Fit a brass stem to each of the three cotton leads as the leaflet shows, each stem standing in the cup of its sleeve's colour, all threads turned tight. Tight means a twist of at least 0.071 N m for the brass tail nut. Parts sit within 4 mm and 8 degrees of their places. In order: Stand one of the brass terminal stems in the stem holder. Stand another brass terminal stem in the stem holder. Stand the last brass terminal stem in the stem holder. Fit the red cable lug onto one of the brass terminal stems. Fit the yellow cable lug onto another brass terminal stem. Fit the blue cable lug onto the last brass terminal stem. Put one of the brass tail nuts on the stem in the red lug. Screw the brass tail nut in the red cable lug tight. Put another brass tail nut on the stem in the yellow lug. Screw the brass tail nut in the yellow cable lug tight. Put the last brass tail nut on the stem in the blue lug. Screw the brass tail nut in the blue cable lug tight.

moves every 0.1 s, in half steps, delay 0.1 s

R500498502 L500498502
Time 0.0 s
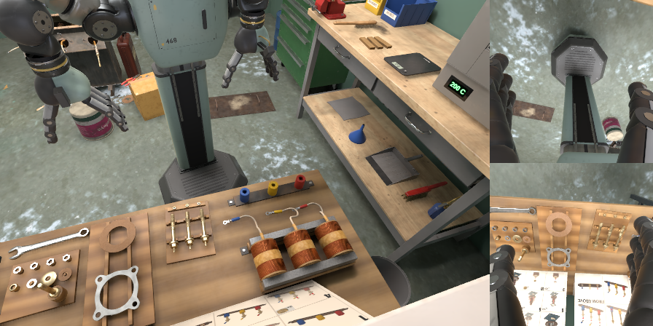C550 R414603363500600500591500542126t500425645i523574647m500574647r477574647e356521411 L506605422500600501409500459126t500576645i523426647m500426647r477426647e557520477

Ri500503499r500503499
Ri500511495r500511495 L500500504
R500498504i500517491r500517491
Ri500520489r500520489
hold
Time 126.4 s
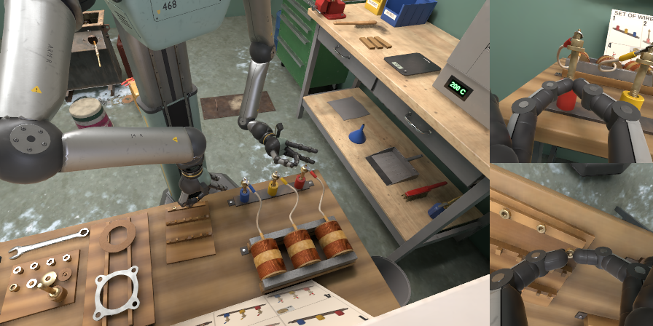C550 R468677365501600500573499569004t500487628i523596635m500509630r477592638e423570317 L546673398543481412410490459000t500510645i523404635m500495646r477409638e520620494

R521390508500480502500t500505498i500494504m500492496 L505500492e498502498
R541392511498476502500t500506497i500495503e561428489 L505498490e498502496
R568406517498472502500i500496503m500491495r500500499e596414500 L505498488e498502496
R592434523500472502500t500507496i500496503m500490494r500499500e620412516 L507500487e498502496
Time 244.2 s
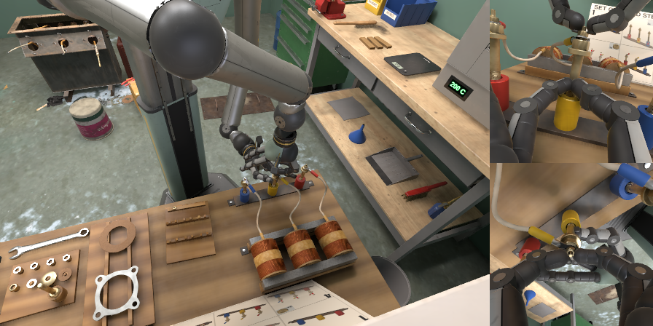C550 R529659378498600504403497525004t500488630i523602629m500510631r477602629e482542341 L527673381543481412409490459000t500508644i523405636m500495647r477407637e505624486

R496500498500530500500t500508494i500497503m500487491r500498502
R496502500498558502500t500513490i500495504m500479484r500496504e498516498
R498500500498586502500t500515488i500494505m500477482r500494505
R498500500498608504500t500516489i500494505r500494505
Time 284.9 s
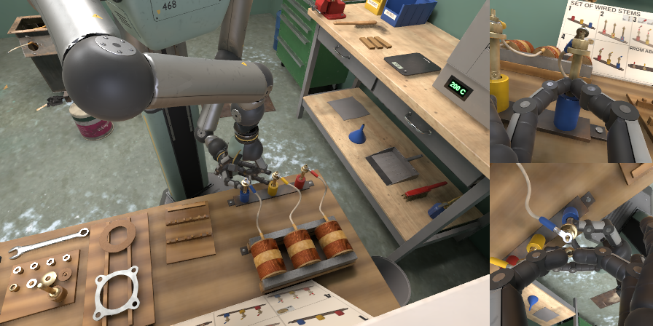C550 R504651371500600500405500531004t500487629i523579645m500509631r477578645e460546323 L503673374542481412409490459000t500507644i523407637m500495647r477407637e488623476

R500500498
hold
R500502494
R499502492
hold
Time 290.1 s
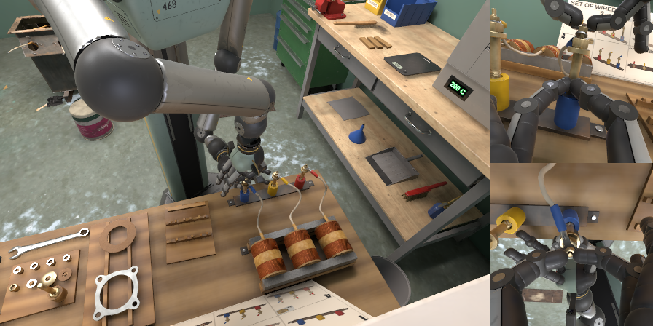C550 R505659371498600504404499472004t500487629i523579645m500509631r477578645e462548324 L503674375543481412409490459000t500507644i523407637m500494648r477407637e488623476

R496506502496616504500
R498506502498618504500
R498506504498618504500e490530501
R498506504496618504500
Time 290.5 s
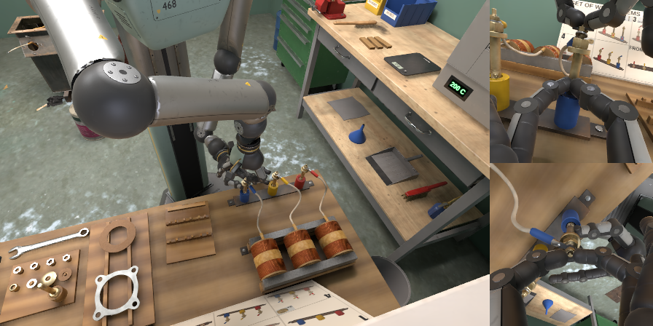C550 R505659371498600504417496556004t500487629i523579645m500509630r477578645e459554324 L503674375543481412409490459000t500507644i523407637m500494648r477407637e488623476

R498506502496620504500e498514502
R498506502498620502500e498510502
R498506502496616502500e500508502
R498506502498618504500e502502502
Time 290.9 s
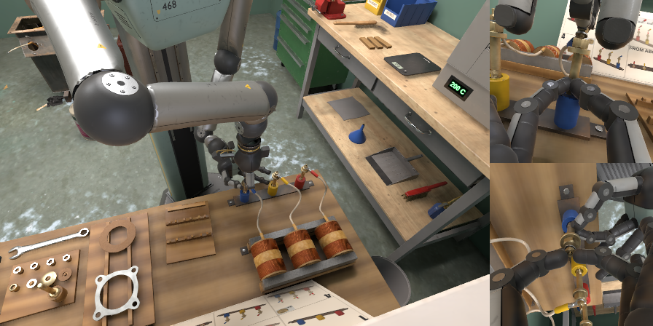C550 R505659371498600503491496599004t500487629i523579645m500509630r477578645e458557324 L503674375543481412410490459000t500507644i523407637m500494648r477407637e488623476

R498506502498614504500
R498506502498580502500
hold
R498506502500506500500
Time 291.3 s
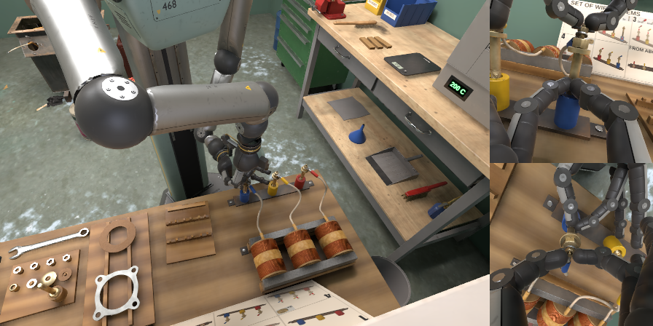C550 R506659371498600503562499578004t500487629i523579645m500509630r477578645e457559324 L503674375543481412409490459000t500507644i523407637m500494648r477407637e488623476

hold
Rt500508496i500499500m500487492 Li500499499r500499499
Rt500503498m500494497e504494500
R496502500t500499500i500501500m500499500 L501498492i500498499r500498498
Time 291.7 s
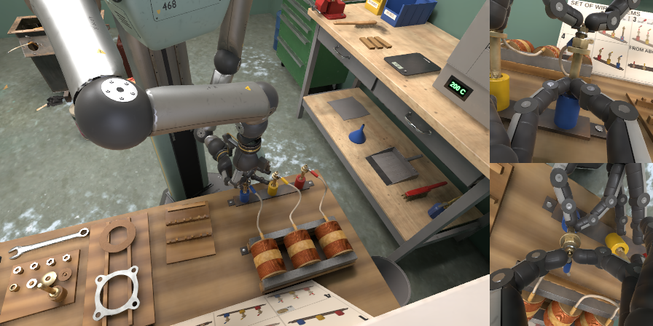C550 R506659371498600503564499576004t500487629i523578645m500509630r477578645e457559324 L503674375543481412410490459000t500507644i523407637m500494648r477407637e488623476

R498500500i500501500m500501500e506484500 Li500498499
Rt500499500e510480501 Lr500498499
R498498500502478500500t500498500m500502500 L503498492i500499499
R498498500502448498500 L503498490i500498498
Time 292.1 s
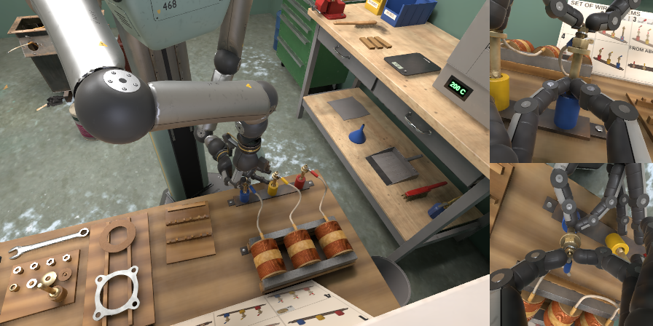C550 R506659371498600503564499577005t500487629i523579645m500509630r477578645e459556324 L503674375543481412410490459000t500507644i523405636m500494648r477405635e488623476

R498498500502418498500t500499500i500501499m500502500r500502499 Li500499499
R498498502502396498500i500512493m500502500r500513493
R498498500504384498500t500501500i500514492r500514492
R498500498504384498500i500514492r500518489 L503498490
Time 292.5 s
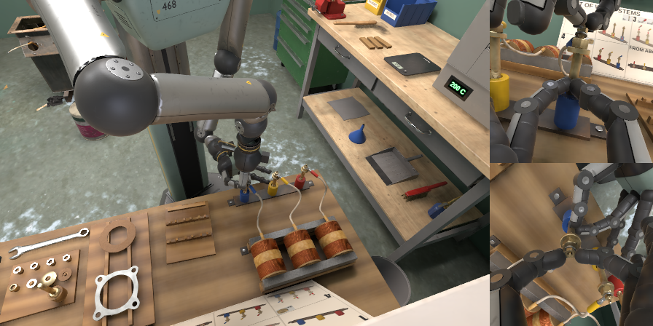C550 R505659371498600503512497599009t500485629i523581644m500511630r477580644e460552324 L503674375543481412409490459000t500507644i523404634m500494648r477405635e488623476

R498500498504384498500i500512492r500513491
R498498500504384496500i500510492r500510492
R498498500504382496500i500508494r500505495e517464507
R498500498502386498500r500504496
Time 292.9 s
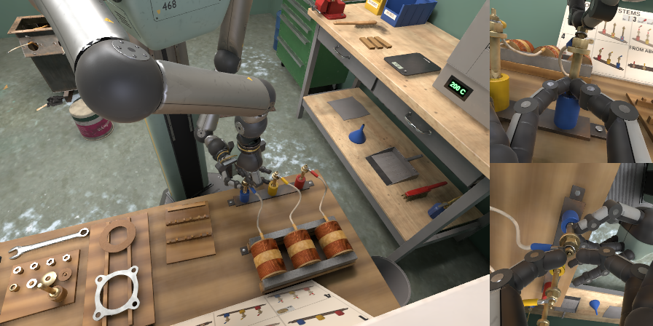C550 R505659371498600504431496572009t500486629i523597634m500512630r477598633e463546325 L503674374542481412409490459000t500507644i523404634m500494648r477405635e488623476

R500500498502384498500r500502498
R500500498504384498500
R498500498504384498500
R498498498504386496500r500503498e519464514
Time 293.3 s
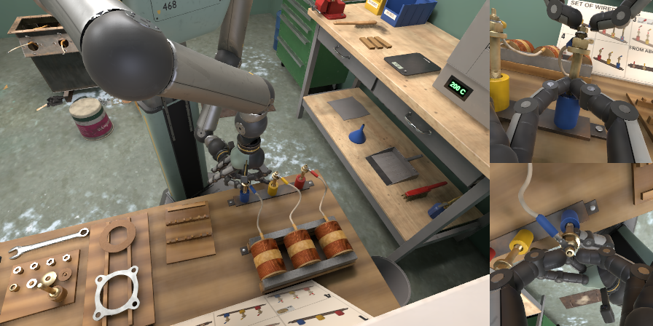C550 R505659371497600503400497492009t500486629i523602630m500512630r477597634e467539327 L503674374542481412409490459000t500507644i523404634m500494648r477405635e488623476

R500500498504384496500
R500502498504390498500r500504497e515478513
R500500498502422498500r500505496
R498500498500466498500
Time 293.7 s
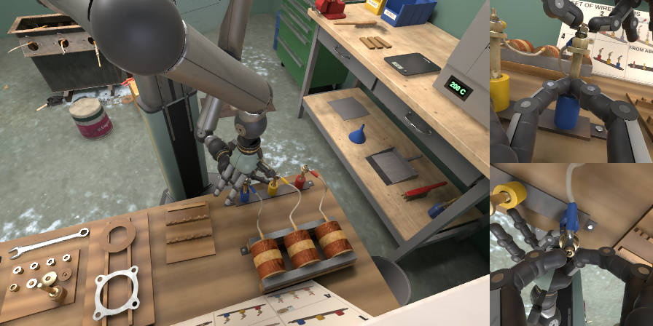C550 R505659371497600504440501420009t500486629i523602630m500512630r477599633e471533330 L503674374542481412409490459000t500507644i523404634m500494648r477405635e488623476

hold
R498500500
hold
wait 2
R498498500
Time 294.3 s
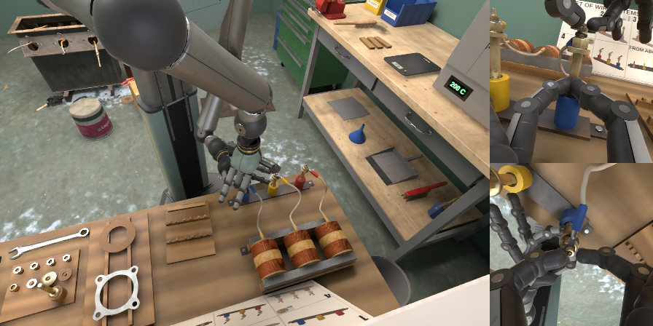C550 R505659371498600503453502412009t500486629i523602630m500512630r477602629e472532331 L503674374542481412409490459000t500507644i523404634m500494648r477405635e488623476

hold
R498500500
R498500500
hold
Rm500498500
R500502500502500500500m500495500e494512495
Re489520491
R498502500502502500500m500495500
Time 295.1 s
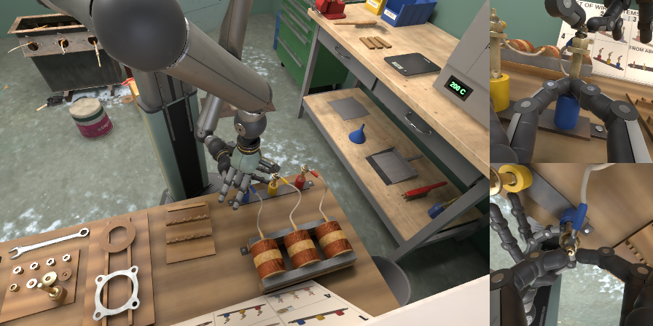C550 R505659371498600504453502412007t500486629i523602630m500511630r477602629e471533330 L503674374542481412409490459000t500507644i523404634m500494648r477405635e488623476

R498500502500510500500t500503498i500499501m500496497r500499501
R498502502500534502500i500497502r500498502e481538486
R498502502500564502500t500505498m500495497r500497502e468552477
R496502502498592502500t500503499i500497502m500495498r500497502
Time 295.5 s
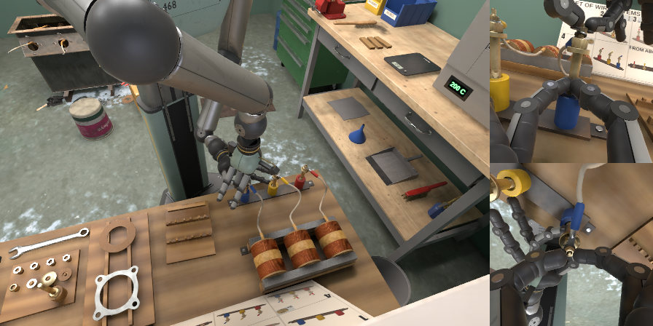C550 R505659371498600504443502418005t500487628i523601630m500509630r477602630e468537328 L503674375542481412409490459000t500507644i523404634m500494648r477405635e488623476

R498502502496610504500i500497502
R498502502496616504500t500503499i500497502r500497502
R498502502496618504500
R498502502498616504500
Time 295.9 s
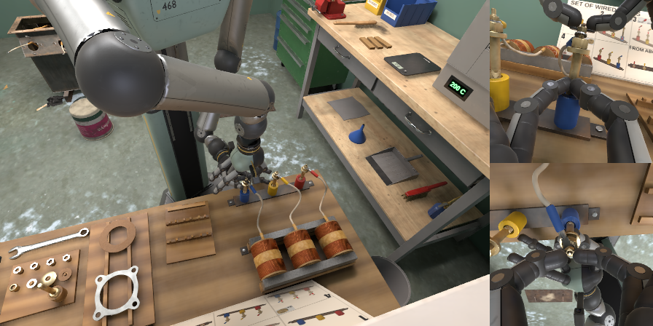C550 R505659371498600504402499481005t500487628i523597633m500509630r477598632e463546325 L503674374543481412409490459000t500507644i523404634m500494648r477405635e488623476

R496502502498616504500
R496502502496620504500e490524499
R498504502496618504500e496514500
R498504502496616504500
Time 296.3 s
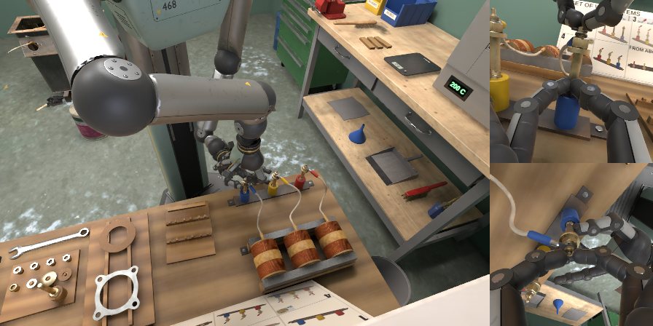C550 R505659372498600505423495564004t500487629i523596634m500509630r477596634e460552324 L503674374542481412409490459000t500507644i523404634m500494648r477405635e488623476

R496502502498618504500
R496502500498618504500i500500501r500499501
R498504500498618504500e498510502
R498504502496616504500t500505498i500498502m500495497r500498502e504498502
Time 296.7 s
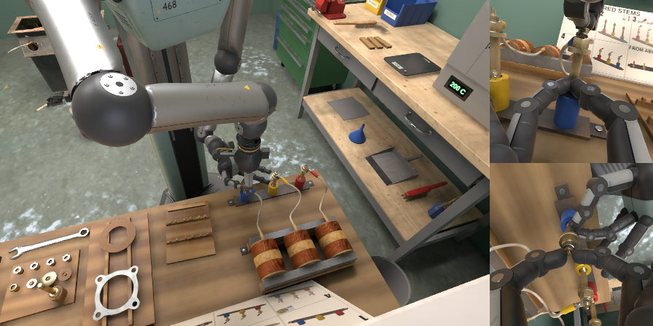C550 R505659371498600504501496600004t500486629i523596634m500508630r477596634e457558324 L503674374542481412409490459000t500507644i523404634m500494648r477405635e488623476

R498504502498602504500
R498504502500558502500t500506497m500493496r500497502
R496502502500518502500i500498501
Rt500507497i500498502m500492496r500497502
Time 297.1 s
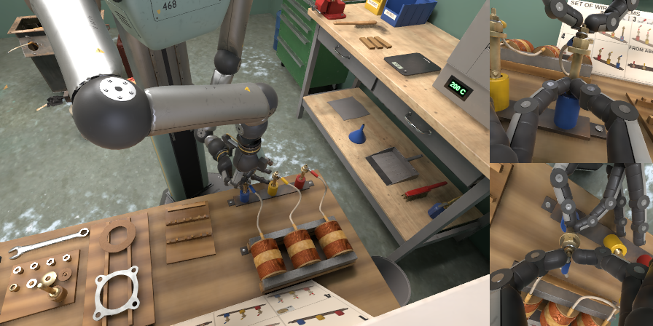C550 R506659371498600504564498577004t500487629i523594636m500509630r477594636e457559324 L503674375542481411409490459000t500507644i523404634m500494648r477405635e488623476

R498502502500500500500i500497502m500491495
hold
Rt500505497i500499500m500493496
Rt500501499i500502499m500498499
R496500502t500499500i500503498m500501500r500501499
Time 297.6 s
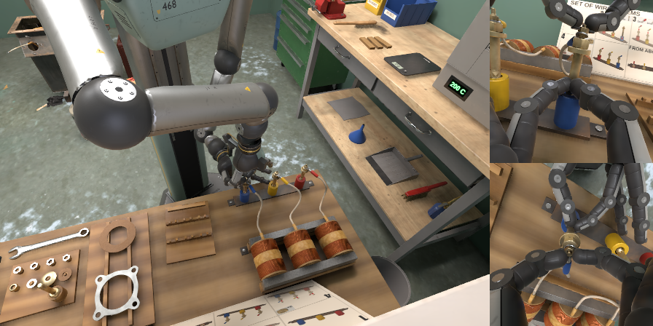C550 R506659371498600504565498576004t500487629i523591638m500509630r477592638e457559324 L503674375542481412409490459000t500507644i523404634m500494648r477405635e488623476

R496498502e504490500
R498498502500490500500t500498500m500502500e510478499
R500498500502466498500i500501499e514470501
R500498500502436498500t500499500i500502499m500502500r500502498
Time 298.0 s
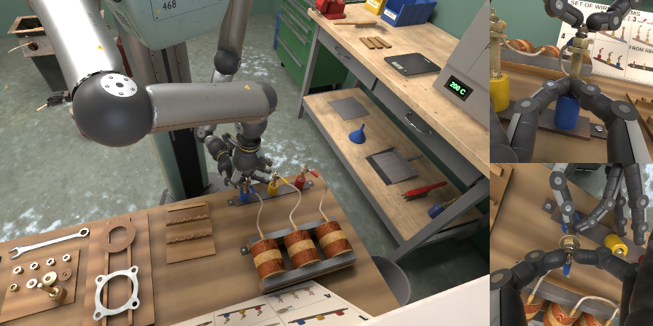C550 R505659372498600504563498578006t500486629i523591639m500510630r477592637e458557324 L503674374542481412409490459000t500507644i523404634m500494648r477405635e488623476

R500498500502408498500i500503498m500502500r500505497
R498498500504392496500t500501500i500510492r500507495
R498498498504384496500i500508494
R498498498502382496500i500507494
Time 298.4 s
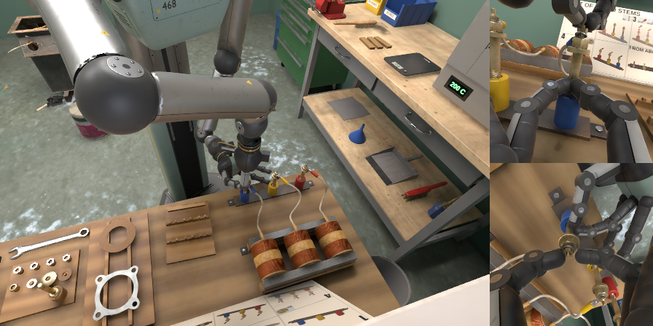C550 R505659372498600505505496600009t500485629i523593637m500512630r477597634e460551324 L503674374542481412409490459000t500507644i523404634m500494648r477405635e488623476

R498500500502384496500i500507494r500503498
R498500500504382496500i500504497r500503498
R496498498504384496500i500504496
R498498498504384496500i500503497
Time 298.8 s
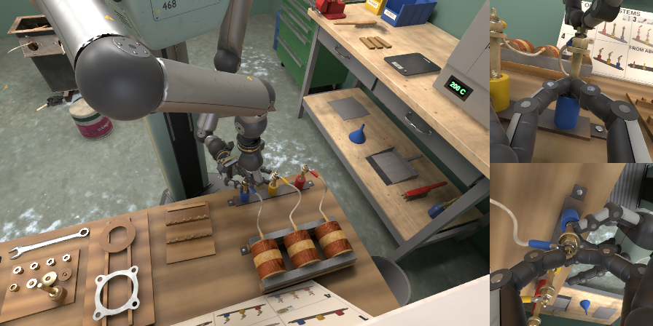C550 R505659372498600504425495566009t500485629i523599633m500512630r477601630e463546325 L503674374542481412409490459000t500507644i523404634m500494648r477405635e488623476

R498498498502384496500e521466512
R498500498502384496500
R500500498504384496500i500501499r500501499
R500500498504384496500e521464516
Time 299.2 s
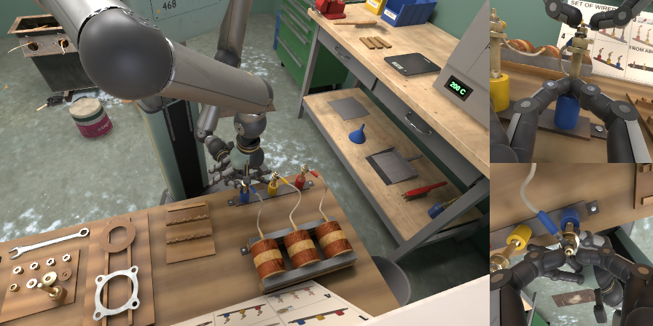C550 R505659371498600504401499485009t500485629i523601630m500512630r477602630e467539327 L503674374542481412409490459000t500507644i523404634m500494648r477405635e488623476

R500500498502386496500
R500500500502400498500e515482513
R500500500502442500500m500501501r500502498
R500500498502480498500
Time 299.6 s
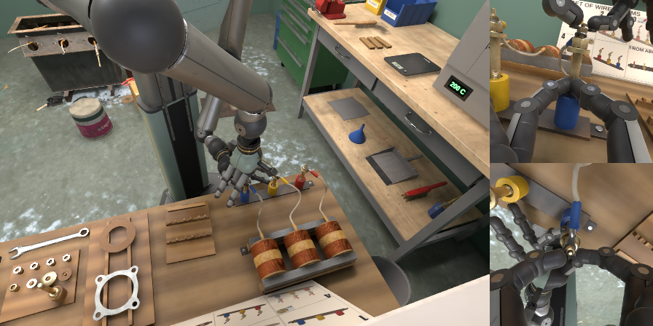C550 R505659371498600504445502417009t500486629i523602629m500512630r477601631e471533330 L503674374542481412409490459000t500507644i523404634m500494648r477405635e488623476

R498500498
hold
hold
Rm500499500r500502498
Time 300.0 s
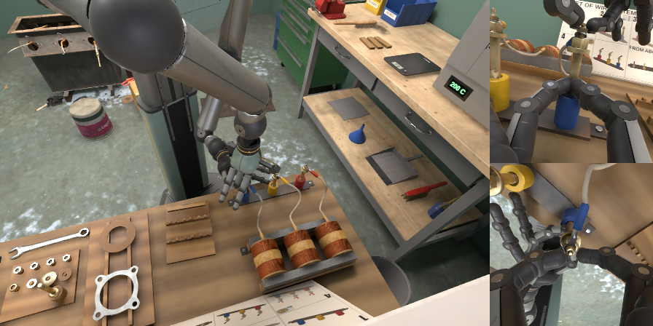C550 R505659371498600505453503412009t500486629i523602629m500513631r477601631e471532330 L503674374543481412409490459000t500507644i523404634m500494648r477405635e488623476

R500500500498500500500t500504500m500496500e500510500
R500502498t500505500m500495500e498516498
Rm500495500
R498500500500506500500t500502499m500496498r500502498
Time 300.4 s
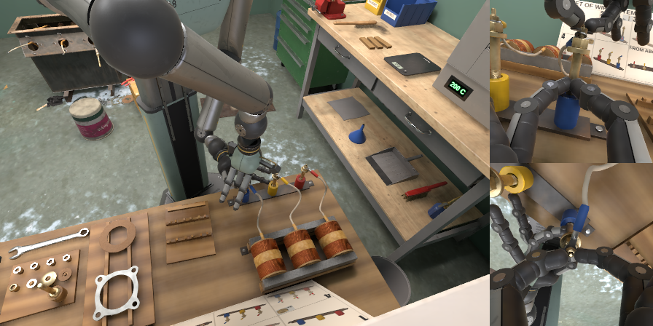C550 R505659371498600504453503412005t500488629i523602629m500510631r477600631e470534330 L503674374542481412409490459000t500507644i523404634m500494648r477405635e488623476

R496502500500530502500t500502498i500498502m500494496r500501499e479532484
R496502500498558502500i500496503r500499500e468556477
R496502500498588502500t500503498i500496504m500494497
R498502502498608502500t500504498i500496504
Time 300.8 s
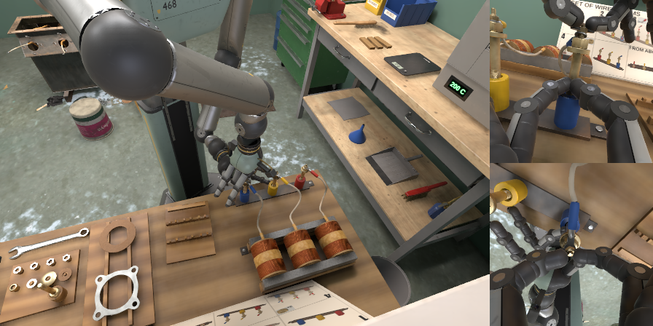C550 R505659371498600504428501431004t500487629i523600631m500509630r477598633e467540327 L503674374542481412409490459000t500507644i523404634m500494648r477405635e488623476

R498502502496614504500t500505498i500496503r500502499 L503498490
R498502502496616504500i500498501m500493497r500502498
R498502502496618504500e486532495
R498502502498618502500t500506497i500497502m500491496r500500499
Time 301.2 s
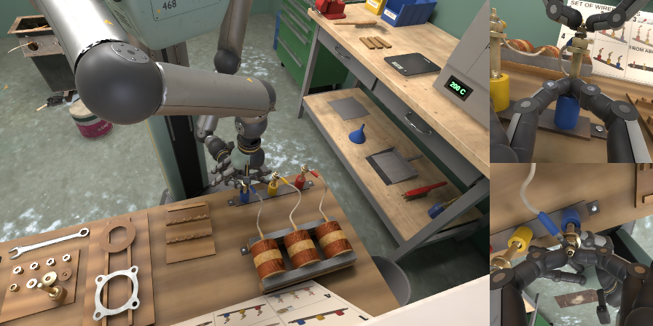C550 R505659371498600504400497509004t500487629i523596635m500509630r477597634e462548325 L503674374542481412409490459000t500507644i523404634m500494648r477405635e488623476

R498502502496618502500t500507496i500496503m500491495r500496503e492520499
R496502502496618504500m500490495r500495504
R498504502498618504500t500508495i500496503m500489494e492522501
R498504502498616502500r500496503
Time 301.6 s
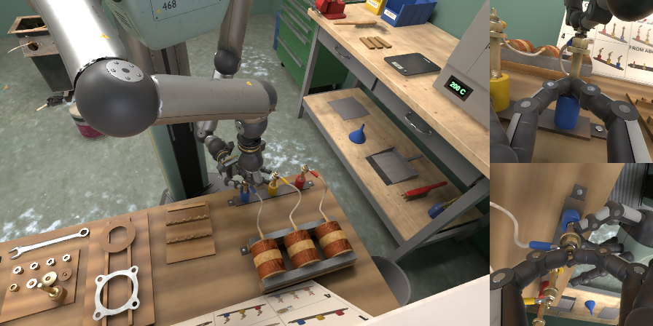C550 R505659371498600503445496583004t500487629i523593637m500509630r477594636e460553324 L503674374542481412409490459000t500507644i523404634m500494648r477405635e488623476

R498502502498616502500t500509495i500497502m500488493r500497502
R498502502498616504500e500508502
R498504502498616504500t500510494i500497501m500487492r500498501
R498502502496610504500i500497501m500486492r500497501e500508502
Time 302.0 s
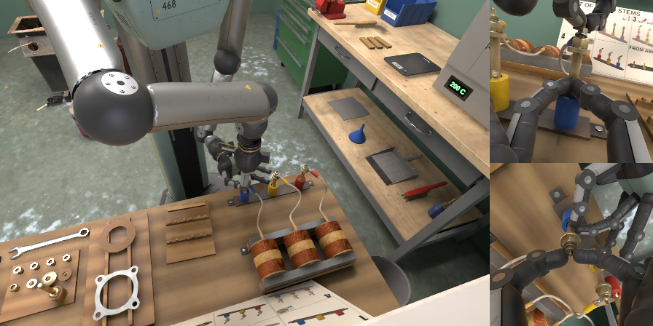C550 R506659371498600504528497596004t500487629i523590639m500509631r477591638e458557324 L503674374542481412409490459000t500507644i523404634m500494648r477405635e488623476

R496502502498568502500t500511493i500498501m500485491r500497502e502502502
R496502504500524500500i500498501r500497502
Rt500512492i500498502m500484490r500497502
hold
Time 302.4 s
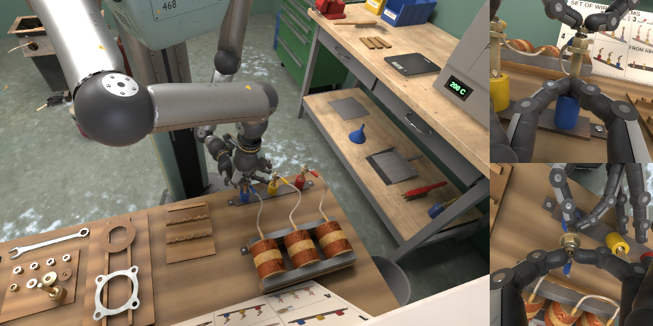C550 R506659371498600504565499576004t500488629i523587640m500509630r477587640e458558324 L503674374542481412409490459000t500507644i523404634m500494648r477405635e488623476

Rt500509494m500487492
Rt500503498i500500499m500495498r500501500
R498500502t500499500i500501499m500500501r500502499
Rm500501500
R498498502500494500500t500499500
R498498502500470500500t500498500m500502500
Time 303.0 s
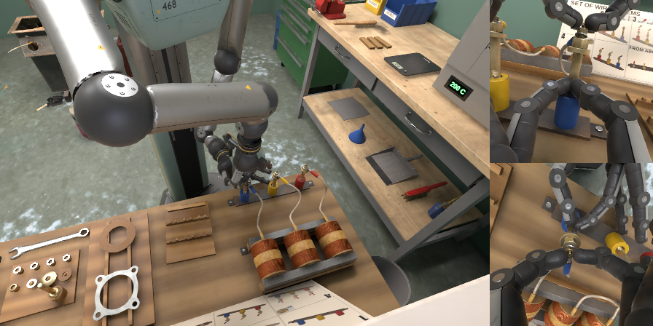C550 R506659371498600504565499576005t500487629i523586640m500509631r477587641e458558324 L503674374542481412409490459000t500507644i523404634m500494648r477405635e488623476

R498498500502442498500i500501499m500503500r500501499
R500498500504414498500i500503498r500503498e512474501
R498498500504394498500i500507496r500507496
R498498500502386496500i500511493r500510493
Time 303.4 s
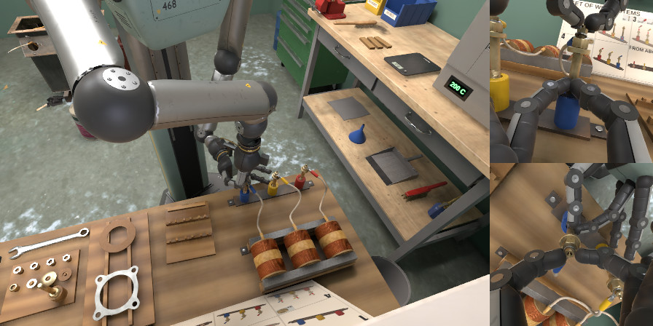C550 R505659371498600504530497595009t500485629i523587640m500512631r477588640e459554324 L503674374542481412409490459000t500507644i523404634m500494648r477405635e488623476

R498500500502382496500t500501500i500510493r500509493e514470503
R498500498504382498500i500508494
R498498500504384498500i500505496
R498498498504382496500i500503497r500505496e517466507
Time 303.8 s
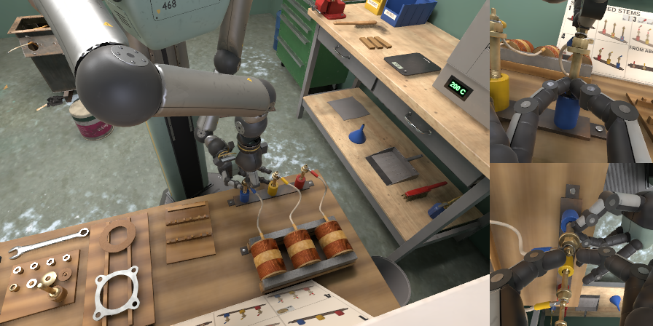C550 R505659372497600504446495584009t500486629i523599633m500512631r477595635e462548325 L503674374542481412409490459000t500507644i523404634m500494648r477405635e488623476

R498500498504384496500
R500500498504382496500i500501499
R498498498502386498500r500504497e521466514
R498498498502384498500i500501499r500503497
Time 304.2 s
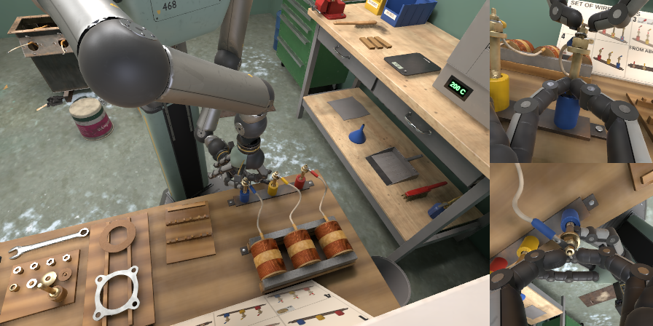C550 R505659371498600504401497511009t500486629i523601630m500512631r477599632e466541326 L503674374542481412409490459000t500507644i523404634m500494648r477405635e488623476

R500498498504382496500r500503497
R500500498504384496500r500503497
R498502498502392498500r500504496e511482507
R498502500502432498500
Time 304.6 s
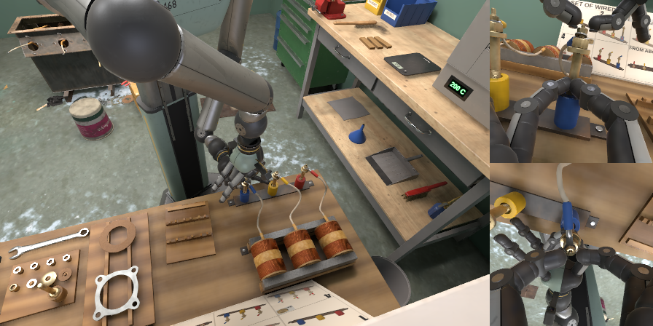C550 R505659371498600504428501431009t500486629i523602629m500512631r477599632e470534329 L503674374542481412409490459000t500507644i523404634m500494648r477405635e488623476

R498500500502476500500r500503498e496506496
hold
Rr500504497
R500500500t500501500m500498500r500502498
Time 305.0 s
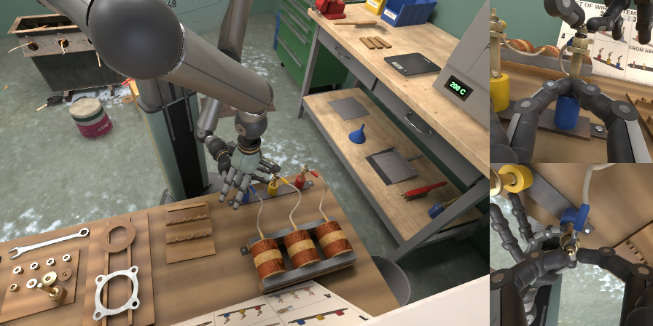C550 R505659371497600504453502412009t500486629i523602629m500512631r477601631e470534329 L503674374542481412409490459000t500507644i523404634m500494648r477405635e488623476

R500502500t500505500m500495500
R498504500500500498500e491514493
Rt500505500m500495500
R498502498500504500500t500502498i500499501m500494497r500501499
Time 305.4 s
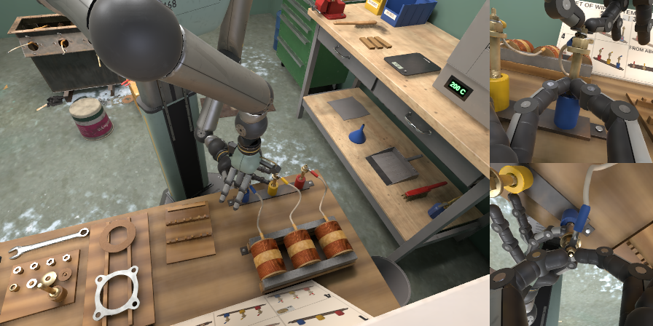C550 R505659371498600504452503412005t500488629i523602629m500511631r477601631e469535329 L503674374542481412409490459000t500507644i523404634m500494648r477405635e488623476

R498504500500526500500i500498502m500494496r500500499e483532487
R498504500498556502500t500502497r500499500e468556479
R496504500498586502500i500497503
R496504502498606502500i500496503r500501499
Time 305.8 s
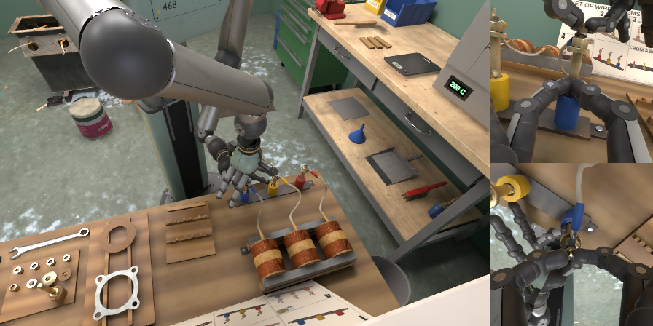C550 R505659371498600504436502424004t500488629i523601630m500510630r477598633e466541326 L503674374542481412409490459000t500507644i523404634m500494648r477405635e488623476

R498502502498614504500i500496504
R498502502498620504500
R498502502498620504500t500504498i500497503m500494497r500503498
R498502502498618504500i500499500m500493497r500502498e490524499
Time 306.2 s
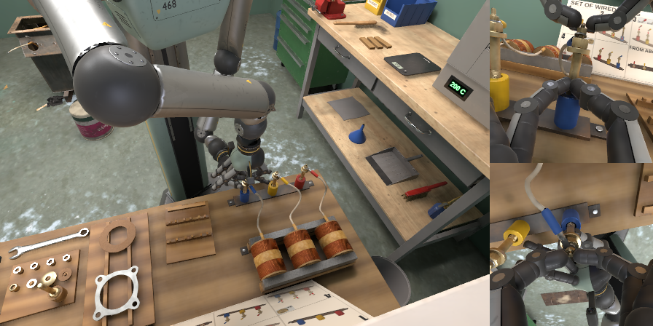C550 R505659371498600504400498496005t500487628i523598633m500510630r477595635e461550324 L503674374542481412409490459000t500507644i523404634m500494648r477405635e488623476

R498502502496618504500e496514500
R498502502496618504500t500506497i500501499m500492496
R498502502498616504500m500491496r500496503
R498502502498616504500t500507496i500503498m500490495r500494504e490526501
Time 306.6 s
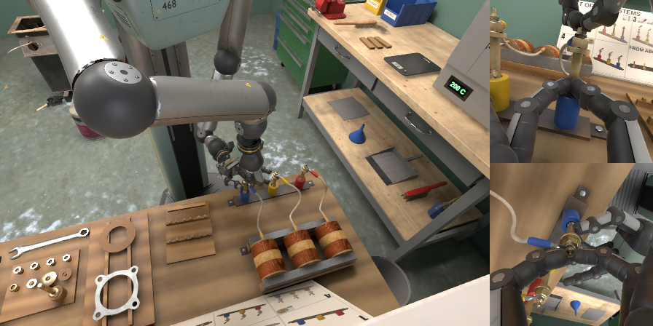C550 R505659371498600504434496575004t500487629i523593637m500509630r477597634e459554324 L503674374542481412409490459000t500507644i523404634m500494648r477405635e488623476

R498504502496618504500e496518502
R498504502496618502500t500508496i500502499m500489494r500496503e500506502
R498504502498618502500t500508495m500488493r500497502
R498504502498610504500e496510500
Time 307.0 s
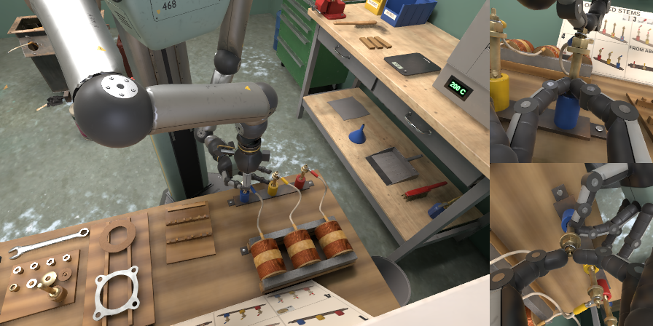C550 R506659371499600504516497599004t500487629i523595636m500509630r477591638e457558324 L503674374542481412409490459000t500507644i523404634m500494648r477405635e488623476

R496504502500572504500t500509494i500499501m500487492r500497502
R498504502500528500500t500510494i500498502r500497502
Rm500486491
hold
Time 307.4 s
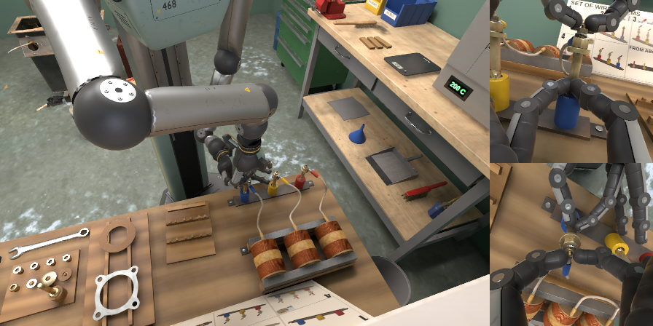C550 R506659371498600504565498576004t500487629i523595636m500509630r477588640e456559324 L503674374542481412409490459000t500507644i523404634m500494648r477405635e488623476

Rt500509495m500487492r500498501
R498502502t500503498i500501500m500495497r500499500
R498500502t500499500m500500501r500501499
Rm500501500r500502499
R498498502500496500500t500499500
R498498502500474500500t500499500m500502500
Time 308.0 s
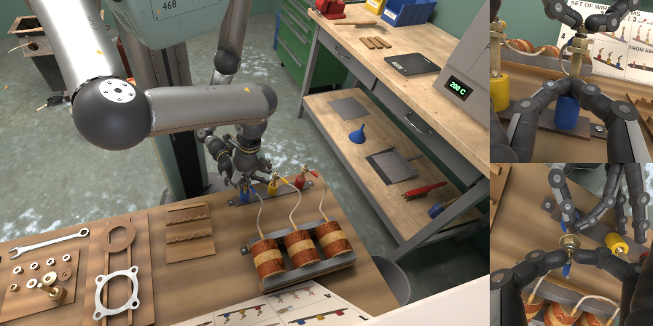C550 R506659371499600504565498576005t500487629i523593637m500509630r477587640e456559324 L503674374542481412409490459000t500507644i523404634m500494648r477405635e488623476

R498498500502444498500t500499500
R500498500502414498500t500499500e512474499
R498498498502396498500
R498498500502386496500i500504497m500501500r500505497
